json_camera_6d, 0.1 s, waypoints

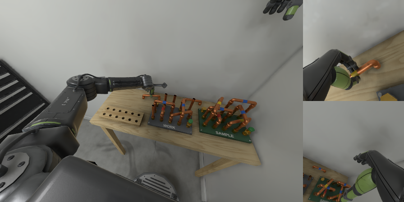R 341 -242 271, 0 68 73, 36 -69 63, 96, tips 15 -12 123, 21 106 124, 4 106 125, -13 107 122, -28 104 102. L -1 -46 769, 0 67 74, -11 73 -67, 11, tips 16 -33 125, 24 -59 125, 7 -58 126, -10 -40 60, -21 -40 54. Base. Camera 559, 0 -68 -74
{"right": {"position": [0.341, -0.242, 0.271], "rotation": [-0.935, -0.260, 0.243, 0.356, -0.686, 0.634], "gripper": 0.096, "thumb": [0.015, -0.012, 0.123], "index": [0.021, 0.106, 0.124], "middle": [0.004, 0.106, 0.125], "ring": [-0.013, 0.107, 0.122], "little": [-0.028, 0.104, 0.102]}, "left": {"position": [-0.001, -0.046, 0.769], "rotation": [0.993, 0.086, -0.076, -0.115, 0.733, -0.670], "gripper": 0.011, "thumb": [0.016, -0.033, 0.125], "index": [0.024, -0.059, 0.125], "middle": [0.007, -0.058, 0.126], "ring": [-0.010, -0.040, 0.060], "little": [-0.021, -0.040, 0.054]}, "base": [0.000, 0.000, 0.000]}

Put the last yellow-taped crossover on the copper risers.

{"right": {"position": [0.341, -0.242, 0.271], "rotation": [-0.935, -0.260, 0.243, 0.356, -0.686, 0.634], "gripper": 0.096, "thumb": [0.015, -0.012, 0.123], "index": [0.021, 0.106, 0.124], "middle": [0.004, 0.106, 0.125], "ring": [-0.013, 0.107, 0.122], "little": [-0.028, 0.104, 0.102]}, "left": {"position": [0.000, -0.065, 0.740], "rotation": [0.993, 0.083, -0.086, -0.119, 0.735, -0.668], "gripper": 0.000, "thumb": [0.017, -0.051, 0.119], "index": [0.022, -0.052, 0.123], "middle": [0.006, -0.048, 0.121], "ring": [-0.010, -0.040, 0.058], "little": [-0.021, -0.040, 0.053]}, "base": [0.000, 0.000, 0.000]}
